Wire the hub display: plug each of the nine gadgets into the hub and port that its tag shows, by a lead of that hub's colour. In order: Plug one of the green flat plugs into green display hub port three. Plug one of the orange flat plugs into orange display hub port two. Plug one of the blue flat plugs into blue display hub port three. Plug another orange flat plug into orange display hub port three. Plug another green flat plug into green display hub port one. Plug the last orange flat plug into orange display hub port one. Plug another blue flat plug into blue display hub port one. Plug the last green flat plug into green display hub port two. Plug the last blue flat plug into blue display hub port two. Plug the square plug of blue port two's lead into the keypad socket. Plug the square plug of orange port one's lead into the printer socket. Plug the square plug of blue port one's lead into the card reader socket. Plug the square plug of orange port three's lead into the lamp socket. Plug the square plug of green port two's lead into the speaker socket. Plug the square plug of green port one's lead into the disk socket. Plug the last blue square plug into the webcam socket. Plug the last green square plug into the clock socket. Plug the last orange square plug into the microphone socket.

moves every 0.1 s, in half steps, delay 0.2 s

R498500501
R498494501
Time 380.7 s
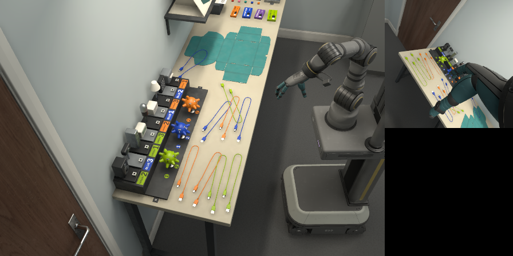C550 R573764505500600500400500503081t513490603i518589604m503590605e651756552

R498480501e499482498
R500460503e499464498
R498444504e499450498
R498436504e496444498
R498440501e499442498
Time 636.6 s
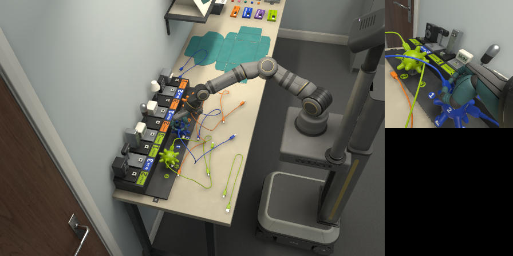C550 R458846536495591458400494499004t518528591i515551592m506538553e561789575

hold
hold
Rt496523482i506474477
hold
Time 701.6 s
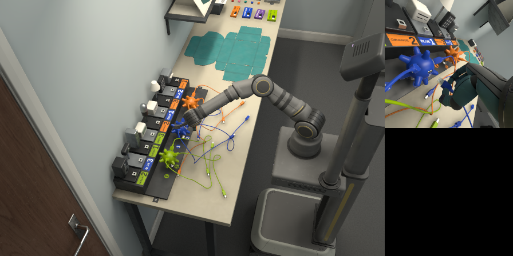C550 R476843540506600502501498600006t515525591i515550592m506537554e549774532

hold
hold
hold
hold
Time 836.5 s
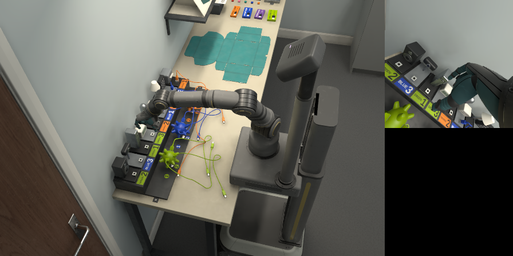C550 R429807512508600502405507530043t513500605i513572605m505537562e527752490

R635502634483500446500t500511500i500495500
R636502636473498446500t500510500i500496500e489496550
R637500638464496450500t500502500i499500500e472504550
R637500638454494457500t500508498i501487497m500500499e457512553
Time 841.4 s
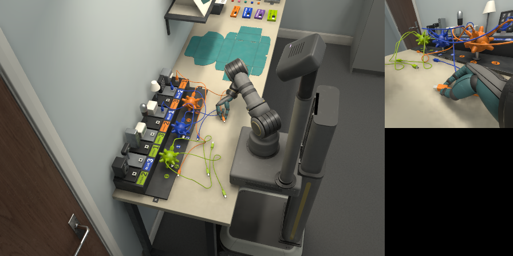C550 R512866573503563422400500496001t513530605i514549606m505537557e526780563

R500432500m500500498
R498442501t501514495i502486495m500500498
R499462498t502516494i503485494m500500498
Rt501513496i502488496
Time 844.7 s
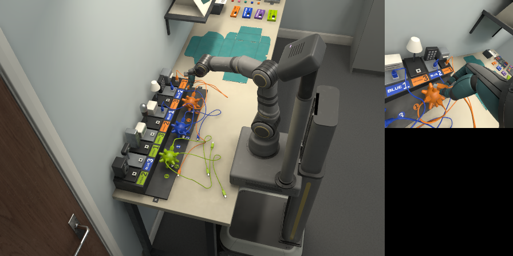C550 R473815582476596485481510598002t514529605i513549606m505538553e548743516

R442538512510544507500
R444554511511546509500t500513496i503486495
R445568510511546512500t500515495i503483494
R451586511510540510500t500517493i503481492
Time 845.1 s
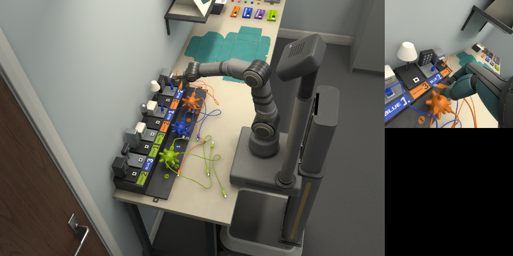C550 R464819583473596496503505600002t514529605i513549606m505538553e539745518

R455594510507532510500t501520492i503479491
R464590509t502522491i503478490
R473576507502510503500t503524490i504476488
R484554505t503521492i504479491
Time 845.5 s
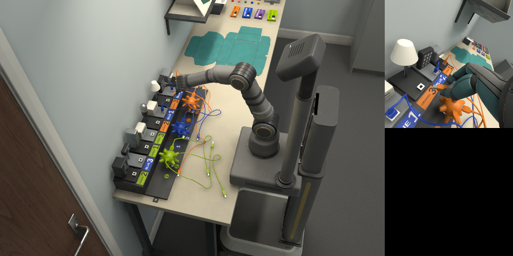C550 R456831585468594508525500597002t512529605i514549606m505538553e526750521

R491534504500502500500t502514495i502486494
R495518504t502512497i502488496
Rt502512496
hold
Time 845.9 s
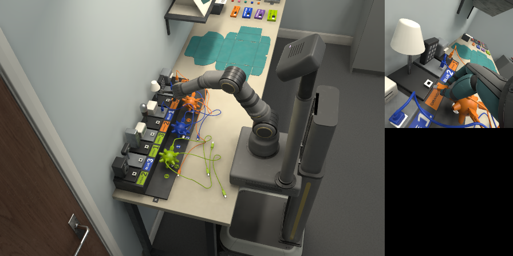C550 R452841586467594510529500596002t512529605i513549606m505538553e518754522

hold
hold
R496506505t501511497i502488496
R493512507t501510497i502489496
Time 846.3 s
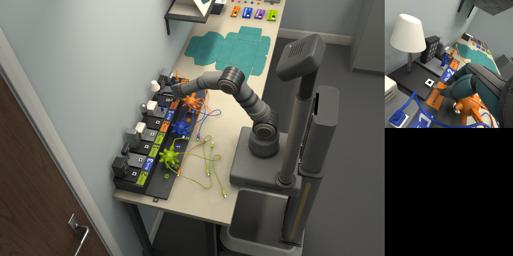C550 R452842587467594510530500596002t513529605i513549606m505538553e517755522

R493512507t501509498i502490497
R495508506m500499501
R498500504i501491497
R497494502t501509497m500499502
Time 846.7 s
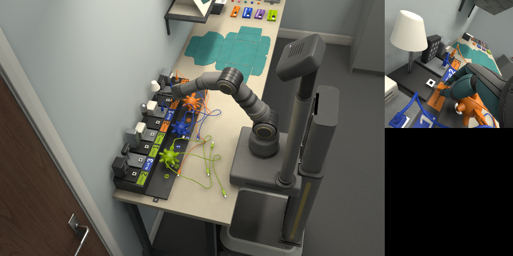C550 R451844587468594510530500596003t513529605i514549606m505538553e516756523

R494492502
R492490503t501508497i501492497
R492490503m500500501
R492490503i501492498
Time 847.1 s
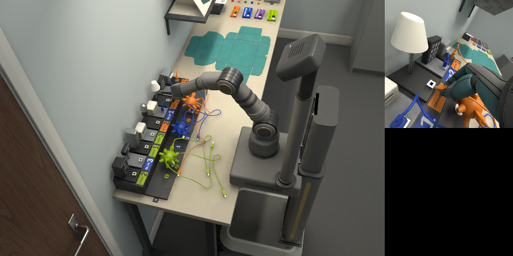C550 R451843588468594510530500596002t512529605i513549606m506537555e516756523

R492492503t502508498
R490492503
R490492503
R488492504
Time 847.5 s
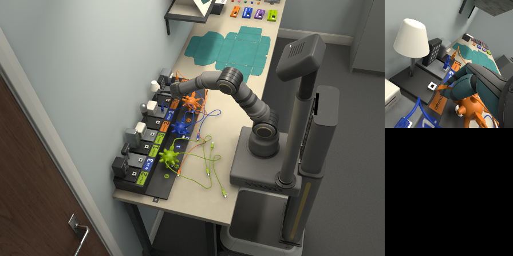C550 R449842588468594510530500596002t512529605i513550606m506537556e516756523

R488494504t501508498i502490497
R488494504t501510497i502489496
R488496504t502511497i502488496m500500499
R486496505t503512497i502487496m500501498
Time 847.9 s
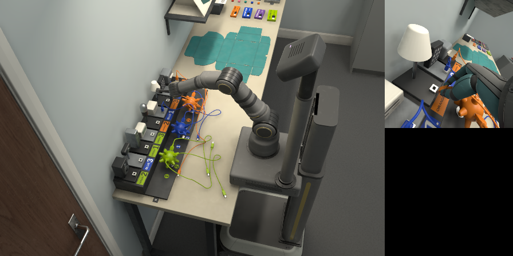C550 R448841589468594510530500596002t511529605i513550606m506537556e515757523

Rt504513496i503486495
hold
Ri502485495m500500499
hold
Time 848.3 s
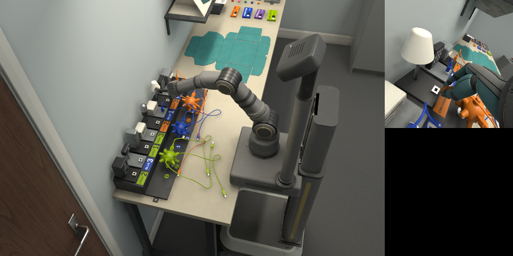C550 R447840589468594510530500596002t509529605i514549606m506538554e514757524

hold
hold
R503494500t506518494i503482492
R506490498502500499500t506519494i504481492
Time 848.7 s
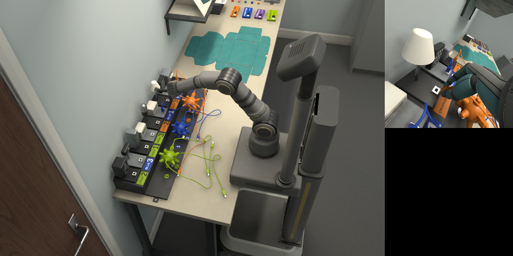C550 R446840589468594510530500596002t508529605i513548606m506538553e514757524

R498482497512506493500
R484476495528514487500
R478482494531516485500t507515495i502487495
R480490492529514486500t507511497i501491497
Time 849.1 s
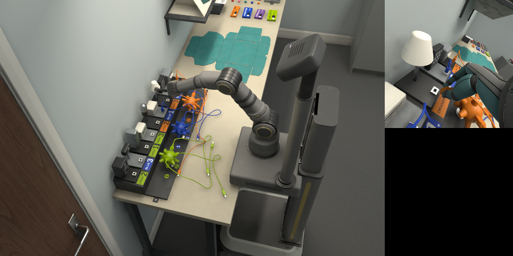C550 R447839589470594513531497595001t506529605i513546606m506538553e515757523

R488496497i502491497
hold
R498500501504502499500
hold
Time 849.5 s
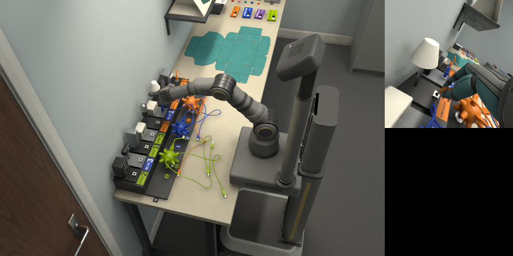C550 R444837588478593528537481591002t508528605i514547606m506538553e509761520

hold
hold
R498498504493512497500
R496496505488522497500
R495496506482530496500
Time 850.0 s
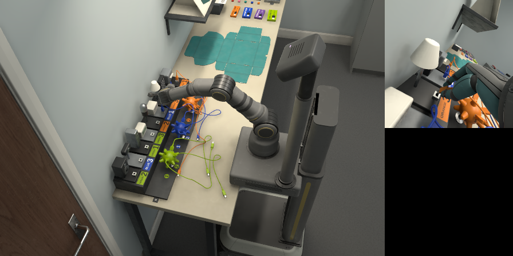C550 R444837588478593530537480591002t509528605i514547606m506538553e508761519

R494498505480530497500
R497500502483522497500
R497500502489516498500
R498498501
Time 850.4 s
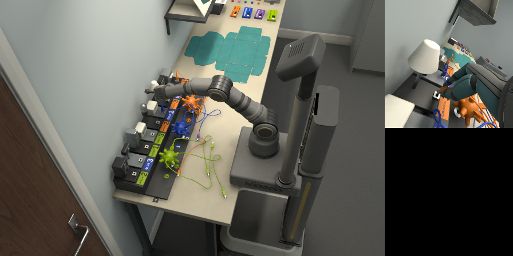C550 R443836589483595525548486586002t509528605i514547606m506538553e506765522

hold
hold
hold
hold
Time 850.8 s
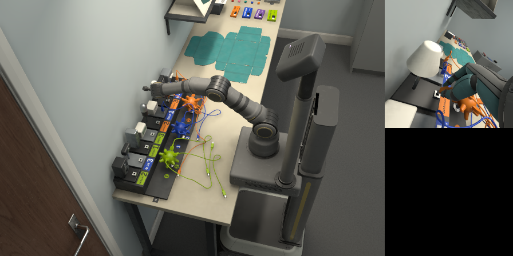C550 R443837589485597522554490583002t509528605i514547606m506538553e504767524

R500500500499498498500m500500501
R500502500498496497500
R501504502i500491497
R501508502t504511497
R501508502i501491497
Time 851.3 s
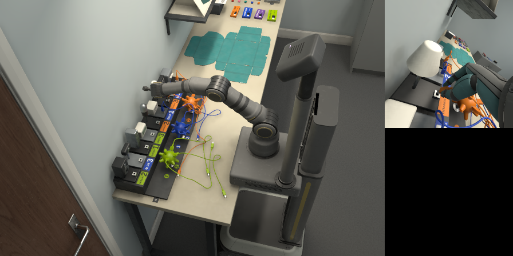C550 R443837589486597521553490584002t509528605i514547606m506538554e504767524

R500508500
R500506500499500498500m500499501
R501504502496498498500t504510498
R500502503488498497500
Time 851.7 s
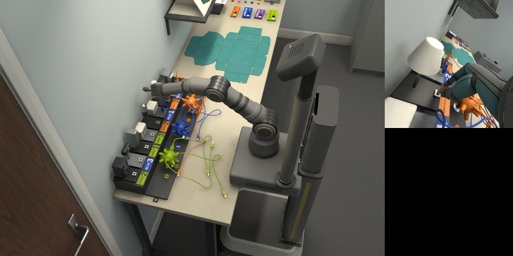C550 R443838589486597520553490584003t509528605i514548606m506538554e504767524

R499500506480498497500
R499500506479502498500
R497502507482504499500
R498502504488498501500
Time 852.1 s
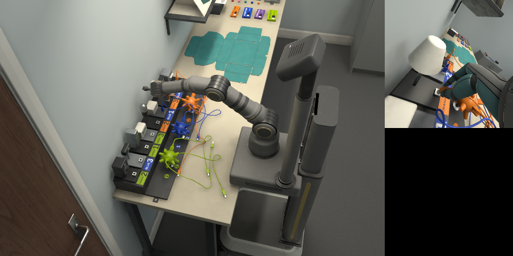C550 R443838589488598514552494585002t510528605i514548606m506537555e504768526

R495502504493488500500
R497502502498480501500
R495502504502478499500
R494504502504488499500
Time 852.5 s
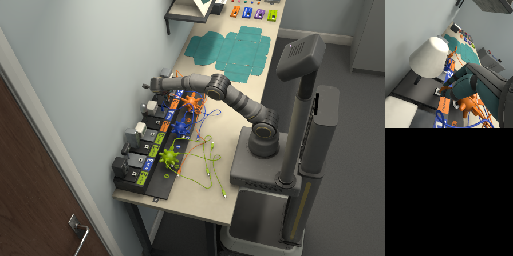C550 R443839589488599507550500587002t510528605i514548606m506537555e504769528

R492506503506500498500t504511497
R491506504506508498500t504513496i502488496m500500499
R492508506506510498500t504514496i502487496m500501499
Rt505515496i502486495
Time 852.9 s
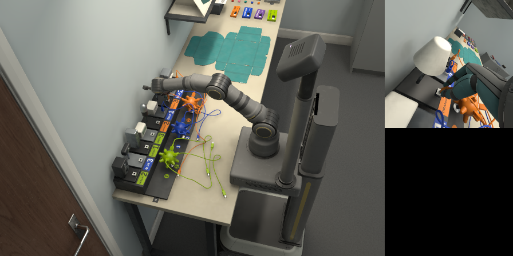C550 R442839590488599509545498589002t509528605i514548606m506537555e505768528

Rt505517495i502484494m500500499
Rt506518494i503483493m500500499
hold
hold
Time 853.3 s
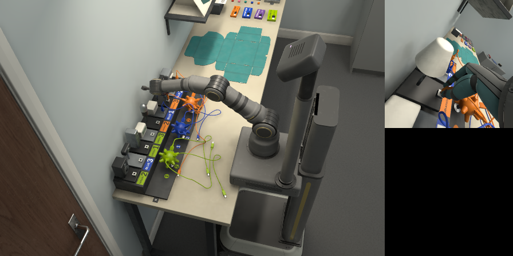C550 R441839590489599511548495588002t508528605i514547606m506538553e503770528

R499504506i498497498
Ri497499499
Ri497498499
Ri499495498
